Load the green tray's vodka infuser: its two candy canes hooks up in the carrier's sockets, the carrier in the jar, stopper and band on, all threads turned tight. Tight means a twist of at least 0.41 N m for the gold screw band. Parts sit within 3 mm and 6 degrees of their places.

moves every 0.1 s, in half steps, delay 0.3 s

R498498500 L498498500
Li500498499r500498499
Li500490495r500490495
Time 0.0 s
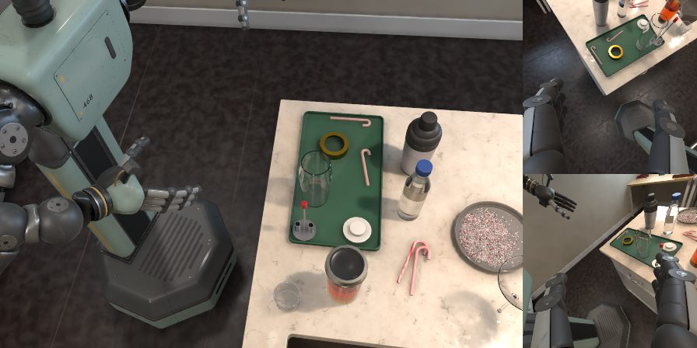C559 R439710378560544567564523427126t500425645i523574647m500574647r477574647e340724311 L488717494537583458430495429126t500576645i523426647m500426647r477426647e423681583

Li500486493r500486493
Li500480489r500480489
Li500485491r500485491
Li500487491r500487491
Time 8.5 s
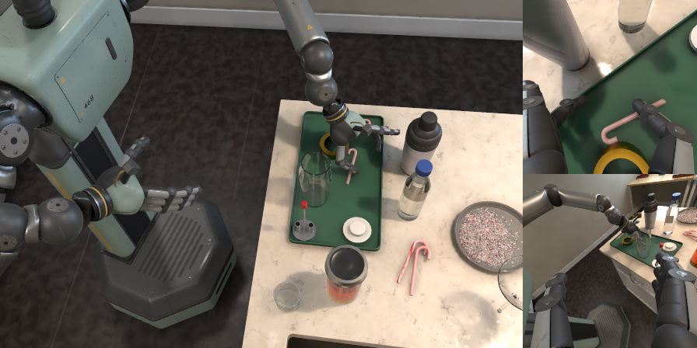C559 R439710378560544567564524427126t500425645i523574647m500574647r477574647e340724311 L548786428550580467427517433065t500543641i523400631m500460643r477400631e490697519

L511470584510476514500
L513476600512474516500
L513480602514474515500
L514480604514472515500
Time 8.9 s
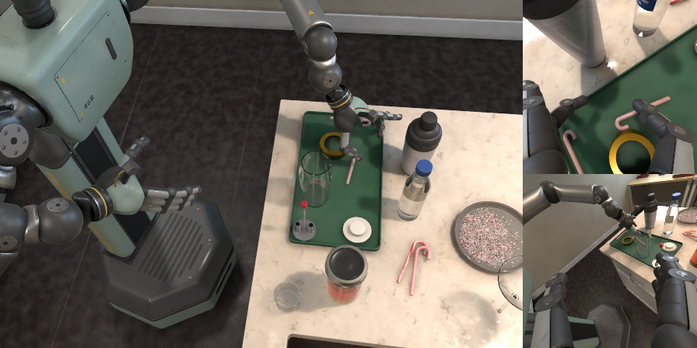C559 R439710378560544567564524427126t500425645i523574647m500574647r477574647e340724311 L550778439548584475434516426065t500543641i523400631m500460643r477400631e489692524

L510484598514472513500
L509500584513472511500
L508516564513476511500
L504522534508484506500
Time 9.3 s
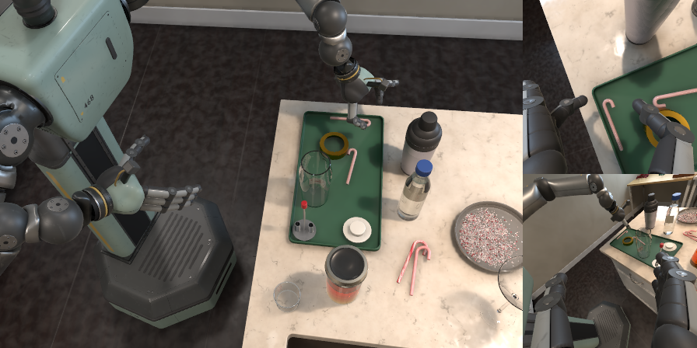C559 R439710378560544567564524427126t500425645i523574647m500574647r477574647e340724311 L553775459542590491447516417065t500543641i523400631m500460643r477400631e487689528

L501518512505492503500
L499510502
hold
L496498501
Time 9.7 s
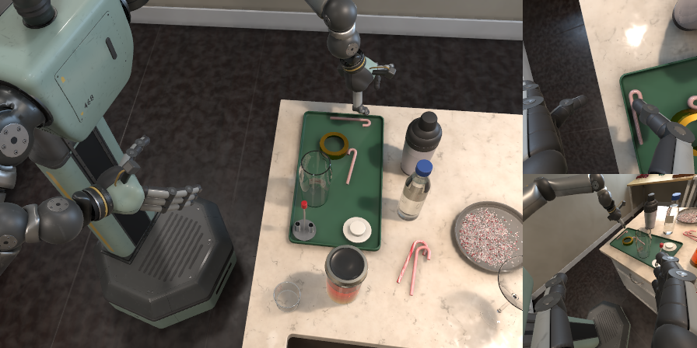C559 R439711378560544567564524427126t500425645i523574647m500574647r477574647e340724311 L554778471537593503459519411065t500543641i523400631m500460643r477400631e487689527

hold
hold
L500502500
L500508500
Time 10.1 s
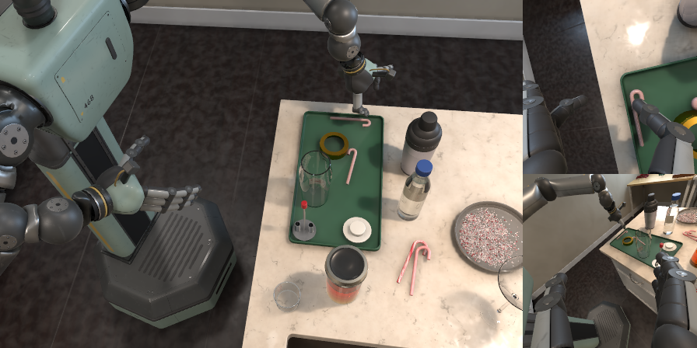C559 R439710378560544567564523427126t500425645i523574647m500574647r477574647e340724311 L554779471536593504459520411065t500543641i523400631m500460643r477400631e488689526

L500510498
L500508498
L498508500
L498508500
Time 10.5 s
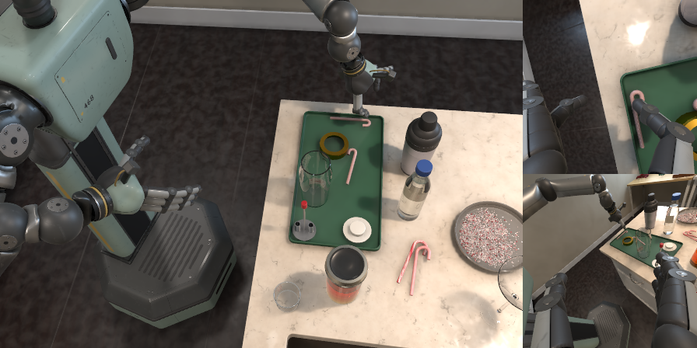C559 R439710378560544567564524427126t500425645i523574647m500574647r477574647e340724311 L554781471536593504459520411065t500543641i523400631m500460643r477400631e488690525

L498508500498500499500
L498508500
L499508502
L498510500
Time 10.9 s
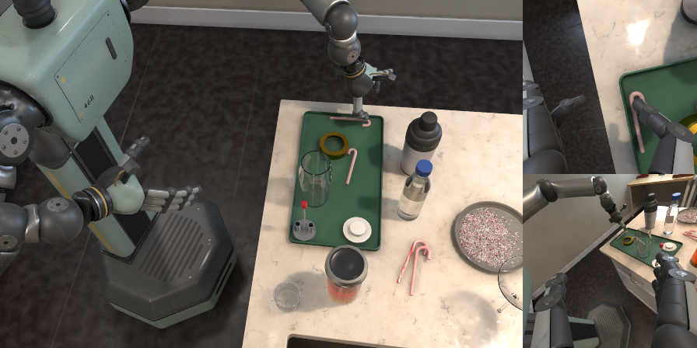C559 R439710378560544567564524427126t500425645i523574647m500574647r477574647e340724311 L554783470537593504459520411065t500543641i523400631m500460643r477400631e488691525

L498510500
L498508500
L498508500
L498508500
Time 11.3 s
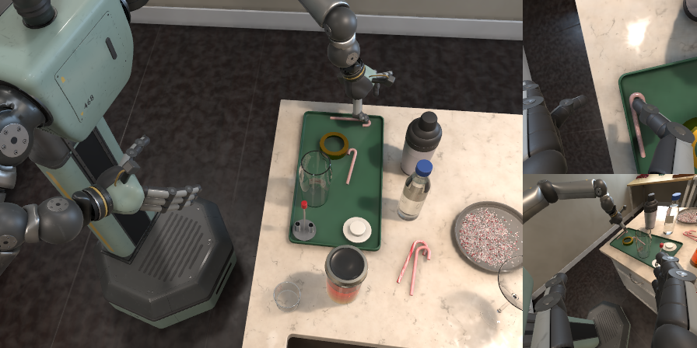C559 R439710378560544567564524427126t500425645i523574647m500574647r477574647e340724311 L554785470537593503459520411065t500543641i523400631m500460643r477400631e488692525

L499510502
L499510502
L499498502
hold
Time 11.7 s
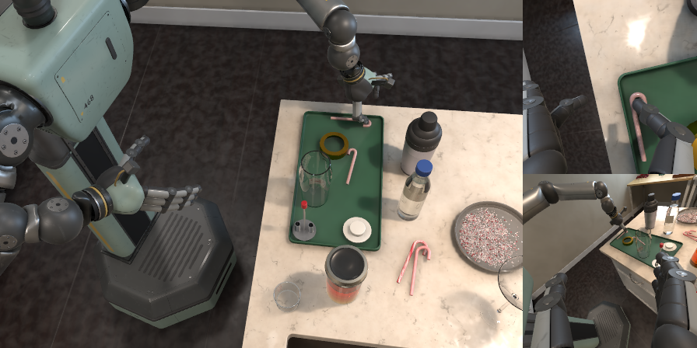C559 R439710378560544567564523427126t500425645i523574647m500574647r477574647e340724311 L555787470537593503459519411065t500542641i523400631m500460643r477400631e488693525

hold
Lt500501500
hold
hold
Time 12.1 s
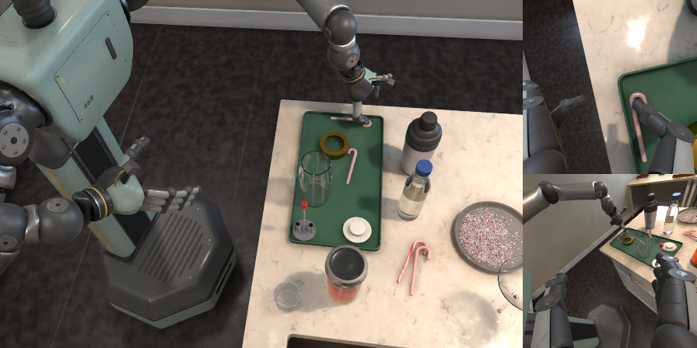C559 R439711378560544567564524427126t500425645i523574647m500574647r477574647e340724311 L555787470537593503459519411065t500542641i523400631m500460643r477400631e488693525

L500498498
L502498491
L507498480
L510500473
L511498468
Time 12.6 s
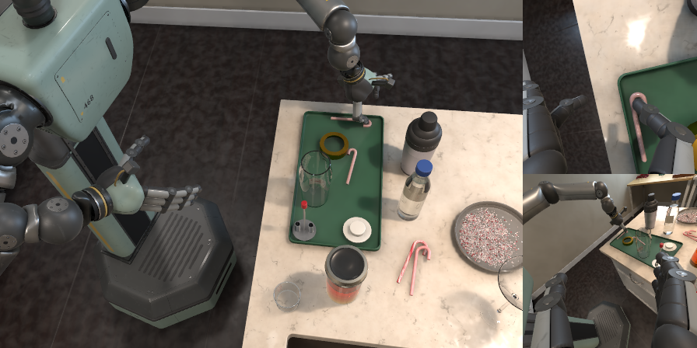C559 R439710378560544567564523427126t500425645i523574647m500574647r477574647e340724311 L555787469537593503459519411065t500543641i523400631m500460643r477400631e488693524

L513498468
L513498468
L511498468i500497497r500497497
L511498468
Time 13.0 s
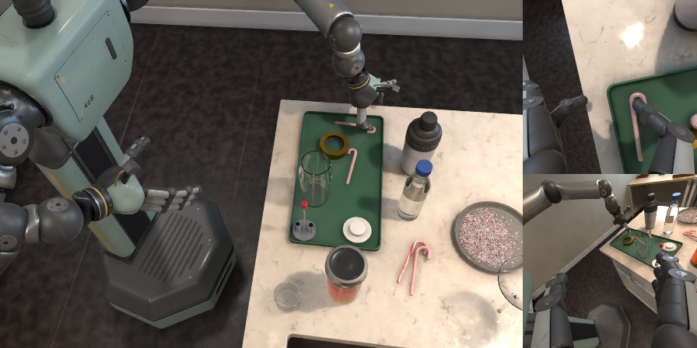C559 R439710378560544567564524427126t500425645i523574647m500574647r477574647e340724311 L557787464537593503459519411065t500542641i523399631m500460643r477399631e490694519

L511498470500500500500
L506498482t500502500
hold
hold
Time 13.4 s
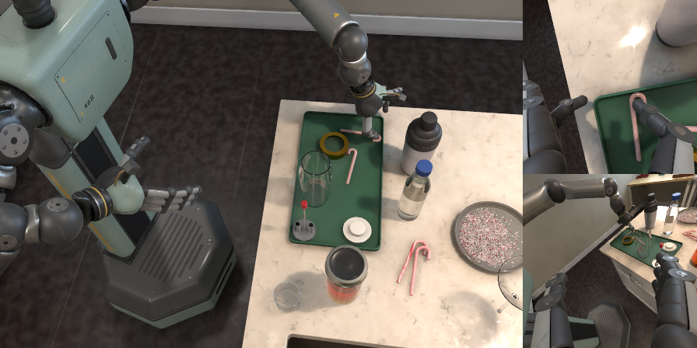C559 R439710378560544567564523427126t500425645i523574647m500574647r477574647e340724311 L560787456536593503459519411065t500542641i523400631m500460643r477400631e492694509

hold
L500494502t500496495i500498498m500503495r500498498
L500490502t500492491m500506491
L500476502t500489489m500508489
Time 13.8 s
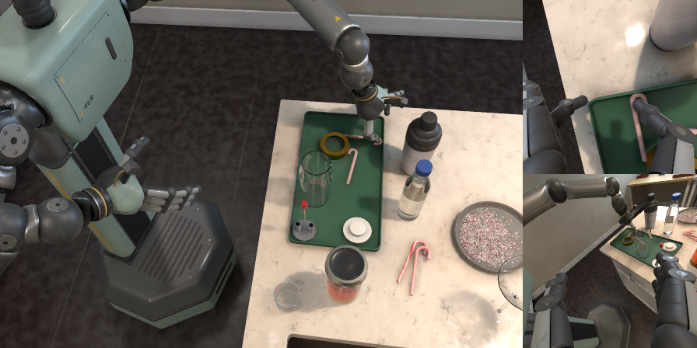C559 R439710378560544567564523427126t500425645i523574647m500574647r477574647e340724311 L560787455536593503458519411066t500543641i523400631m500460643r477400631e492694508

L496468501500498498500t500490492m500509492
L482476492494486485500m500510496
L468494481486474470500m500510498
L465508474481470466500t500498500m500510500
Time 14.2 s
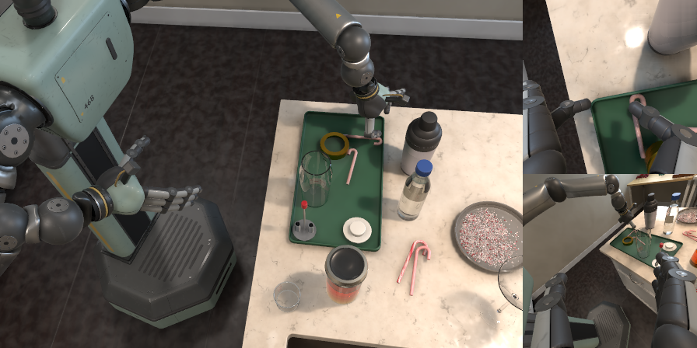C559 R439710378560544567564524427126t500425645i523574647m500574647r477574647e340724311 L561782454537593503459519411046t500532631i523400632m500469632r477400632e492692509

L467516475480474468500t500497501m500505500
L480516485486482479500t500496501m500505500
L491514496493490487500t500495501
L498506499t500494501
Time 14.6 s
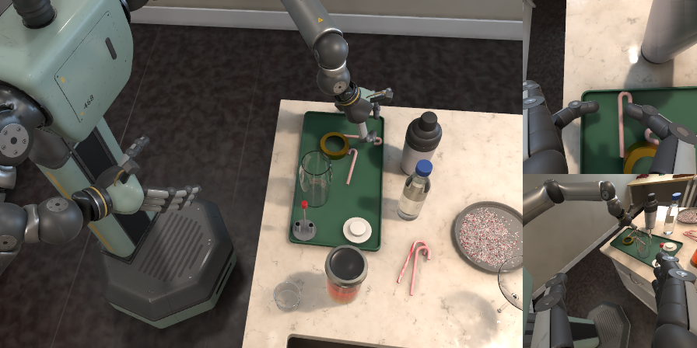C559 R439710378560544567564524427126t500425645i523574647m500574647r477574647e340724311 L555783449557582502482515403031t500528628i523400632m500480631r477400632e491696514

Lt500495500
Lt500496500
Lt500501500
Lt500497498i500498498m500507497r500498498
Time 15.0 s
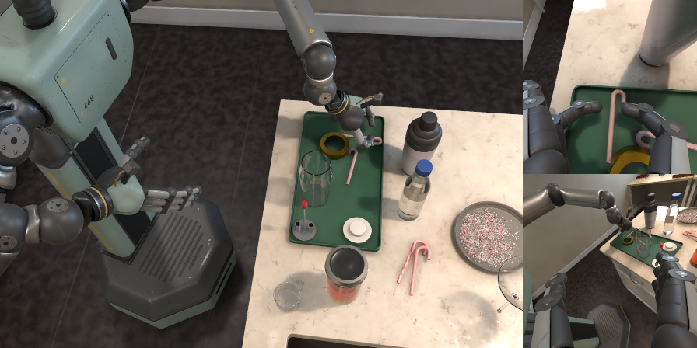C559 R439710378560544567564524427126t500425645i523574647m500574647r477574647e340724311 L554785448561579502487513402023t500523629i523400632m500483631r477400632e491698514

Lt500498500i500497497m500501500r500497497
Lt500496498i500498498m500505498r500498498
Lt500498500i500496496m500497501
Lm500497501
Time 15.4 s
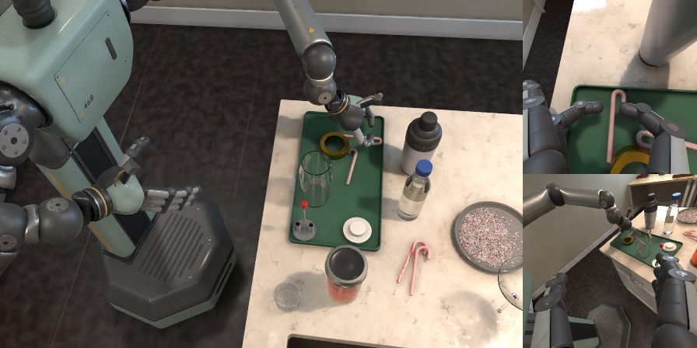C559 R439710378560544567564524427126t500425645i523574647m500574647r477574647e340724311 L554785449561579502487513402016t500520629i523401632m500486629r477401632e491698514

Lt500500501i500496496
hold
L499500502
L499504502498500500500
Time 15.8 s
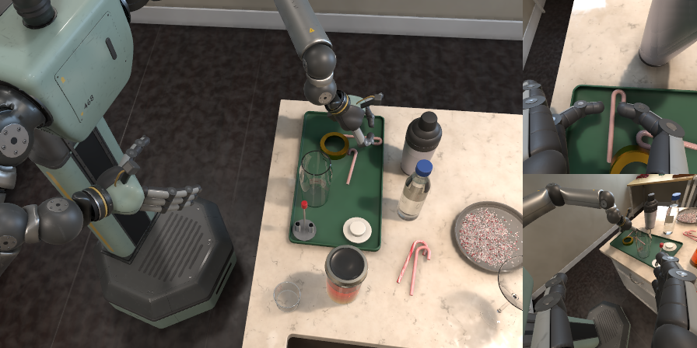C559 R439710378560544567564524427126t500425645i523574647m500574647r477574647e340724311 L554785449561579502487513402017t500519629i523401633m500484630r477402633e491698514

L496508501
L496510501500502500500i500496496
L498510500
L498508500
L496508501
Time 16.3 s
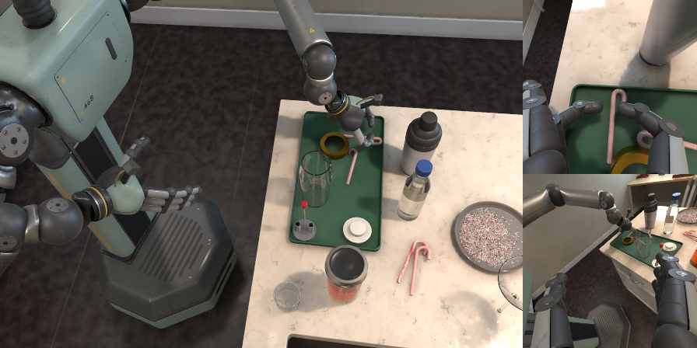C559 R439710378560544567564524427126t500425645i523574647m500574647r477574647e340724311 L553787449561579501487512402018t500519629i523402633m500483630r477402633e491699514

L496510501i500496496
L498510500
L499510502
L499510502
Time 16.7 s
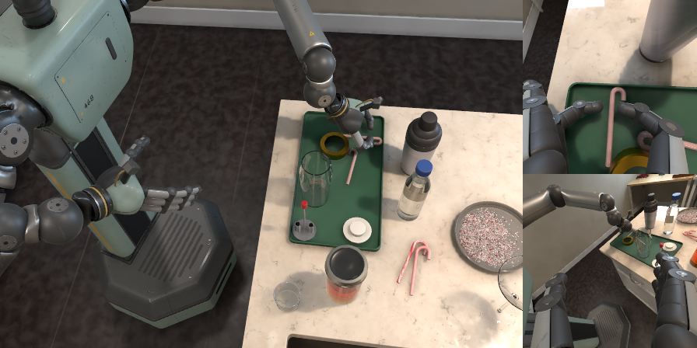C559 R439710378560544567564524427126t500425645i523574647m500574647r477574647e340724311 L553789448561579501486512402018t500519629i523402633m500483630r477402633e491700514

L499510502i500496496
L498508500498502500500
L499498502500500500500
hold
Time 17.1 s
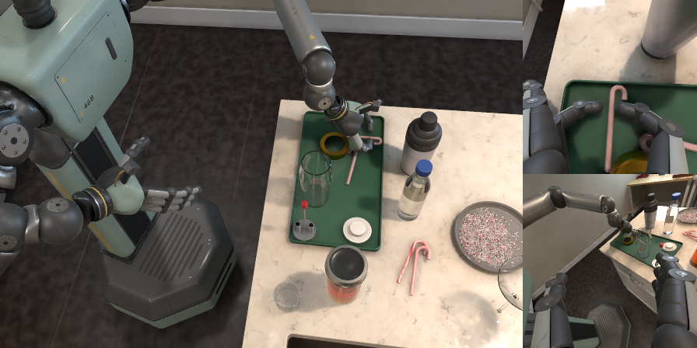C559 R439710378560544567564524427126t500425645i523574647m500574647r477574647e340724311 L553792448561579501486512402018t500519629i523402633m500483630r477402633e491701514

L499498502500500500500i500496496
hold
hold
hold
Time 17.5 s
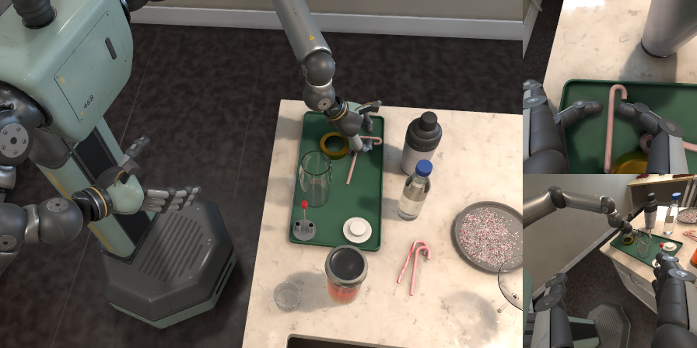C559 R439711378560544567564524427126t500425645i523574647m500574647r477574647e340724311 L553792448561579501486512402017t500518629i523402634m500483630r477402633e491701514

Lt500498500i500495495m500502500r500496496
Lt500495500m500505500
hold
Lt500496500m500505500
Lt500496500m500505500
Lm500505500
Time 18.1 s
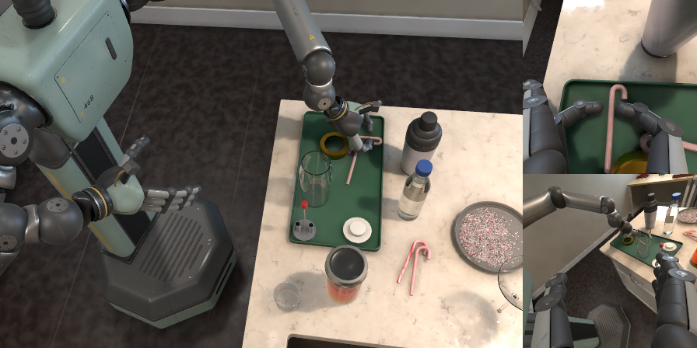C559 R439710378560544567564524427126t500425645i523574647m500574647r477574647e340724311 L553792448561579501486512402014t500517629i523402634m500485630r477402633e491701514

Lt500496500m500505500
Lt500496500m500505500
Lt500500499m500501499
Lt500499498i500497497m500504497r500497497
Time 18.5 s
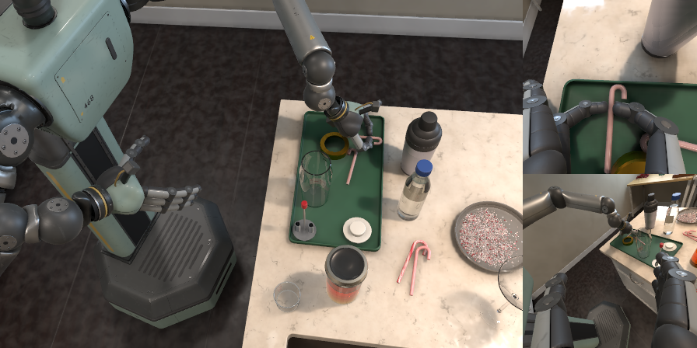C559 R439710378560544567564524427126t500425645i523574647m500574647r477574647e340724311 L553792448561579501486512402003t500512629i523402633m500492630r477402633e491701514

L500500502t500498498i500501500m500506496r500501500
Lt500497498i500503502r500503502
Li500503502r500503502
Li500501501r500501501
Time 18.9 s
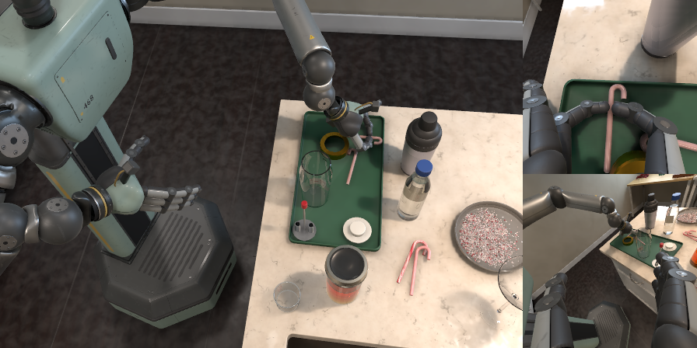C559 R439710378560544567564524427126t500425645i523574647m500574647r477574647e340724311 L553792448561579501486512402002t500512629i523402634m500492631r477402633e491701514

Ri500506498r500506498 Lr500501501
Ri500516492r500516492
Ri500516492r500516492
Ri500522486r500522486
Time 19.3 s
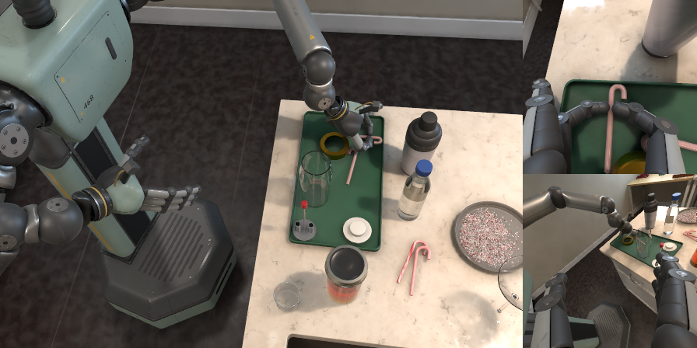C559 R439710378560544567564524427126t500425645i523575646m500574647r477575646e340724311 L553792449561579501486512402002t500512629i523409639m500492631r477408638e491701514

Li500501500
Ri500509493r500509493
Ri500504496r500504496
Li500505503r500501501
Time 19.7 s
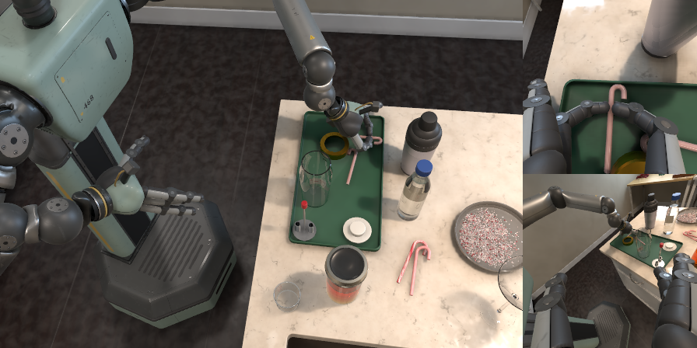C559 R439710378560544567564524427126t500424645i523598633m500574647r477598633e340724311 L553792448561579501486512402002t500512629i523409638m500492631r477408638e491701514

Rt500502500m500498500 Li500506504
Rt500506500m500495500 L498496500
Rt500509500m500492500 L498490500
Rt500510500m500490500 L498476500
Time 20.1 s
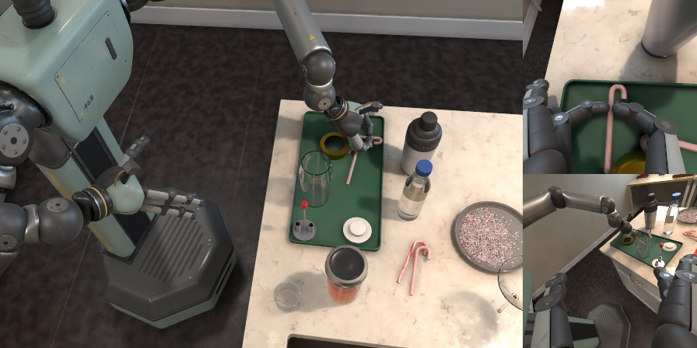C559 R439710378560544567564524427126t500425645i523599632m500573647r477599632e340724311 L553792448561579501486512402002t500512629i523413641m500492631r477408638e491701514

R499498502502502501500t500510500m500490500 L499464502494498500500
R499500502508506508500t500508500m500490500 L499454504476486502500
R503500505517512518500t500507499m500490499 L499450504456474505500
R513502509529522534500t500506499m500489499 L500442506444466506500
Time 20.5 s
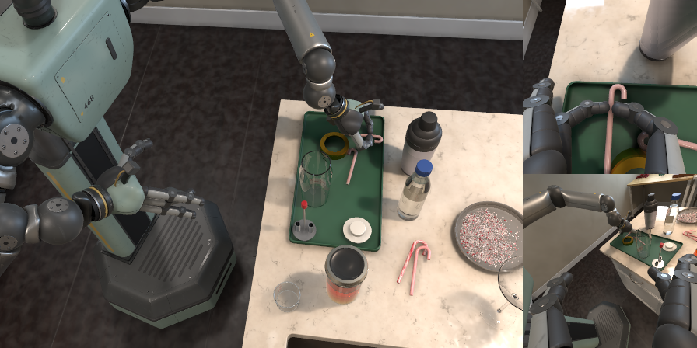C559 R439710378560544567564524427107t500436646i523599633m500561647r477599633e340724311 L553787448561579500486510401002t500512629i523415642m500492631r477408638e491699516

R522504513538528544500t500506500m500489500 L498442507438464509500
R528508514546532550500t500507500m500489500 L500442506437464514500
R533508515548536552500t500508500m500489500 L499442504438464518500
R535508516549538554500t500509500m500489500e547510497 L499440504439464521500
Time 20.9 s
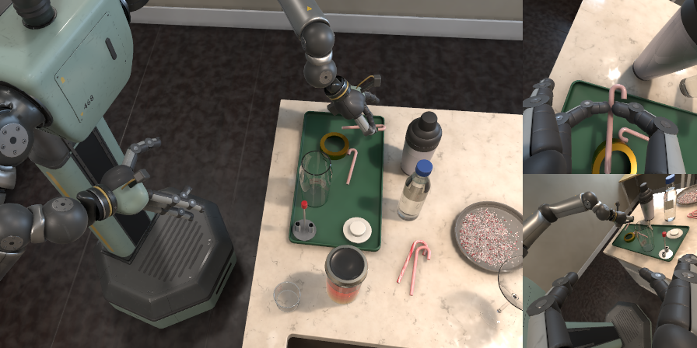C559 R442711380559544567544552427087t500444645i523599633m500549646r477599633e342723310 L553775448559579483511472405002t500512629i523415642m500492631r477408638e486698530

R535508516549536554500t500509500m500489500 L499442504440466525500
R537508517551536555500t500509500m500488500 L499444504441466527500
R537508517549534556500t500509500m500488500 L499446504441466529500
R537508517549534556500t500509500m500488500 L499444504442468533500
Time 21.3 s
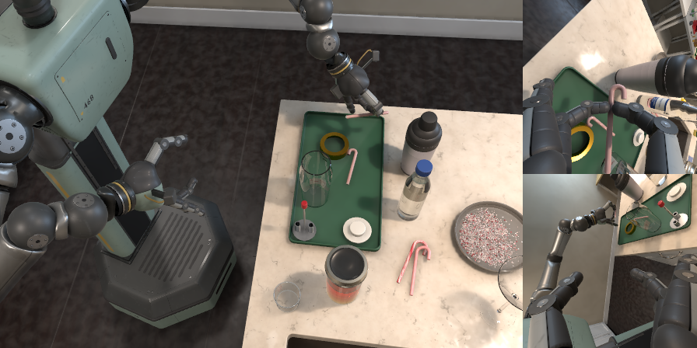C559 R449713382560543568504583444068t500451645i523599633m500537646r477599633e347723309 L553764449555576466537441429002t500512629i523415642m500492631r477408638e482698540

R537510517549536556500t500509500m500495500 L497446505444470539500
R537508515549536554500t500510500m500496500 L497448503446470540500
R537508515549534554500t500511500 L496448501447472542500e485496520
R537510517549534556500t500512499m500498500 L496448501448474546500
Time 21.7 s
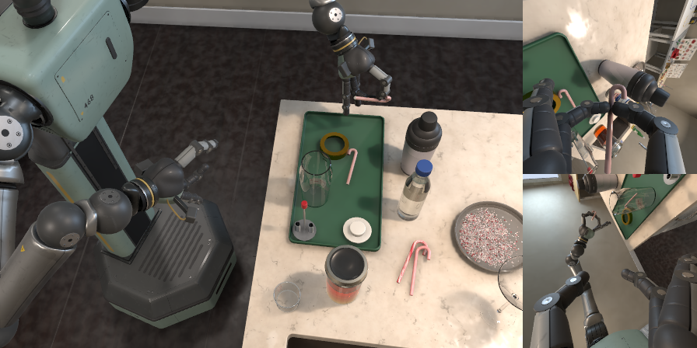C559 R458715386559542568457589483045t500461645i523599633m500523647r477599633e360727310 L553752449549569447567431472002t500512629i523415642m500492631r477408638e476699549

R539508517549534556500t500505498i500504497m500493498r500504497 L496452499448476548500
R539510515549534556500t500515495i500501499m500476490r500501499 L495454497451476551500
R537510515549534554500t500502500i500504497m500501500r500504497e547524523 L493456496454480553500
R537508515549534554500t500502501m500508503 L490456494454482557500
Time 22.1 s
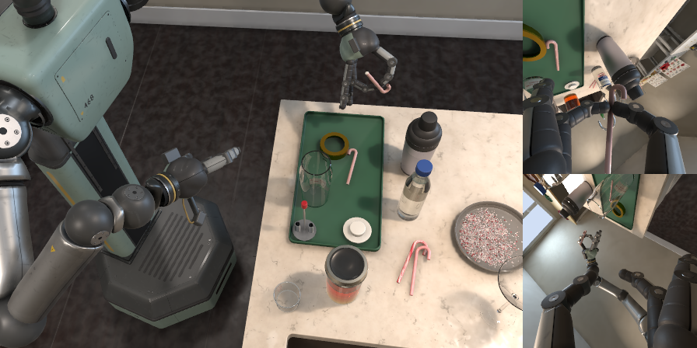C559 R469718390559541569424555533029t500473645i523599632m500520646r477599632e373732314 L553740449539558429590460517002t500512629i523415642m500492631r477408638e471699555

R537508517549534556500t500499502e538504513 L488456493455484559500
R537508515549534556500e531494509 L487458491459486560500
R537508515549534556500e535504516 L484462487460488564500
R537508515549534556500i500502498r500502498 L482466484463490565500
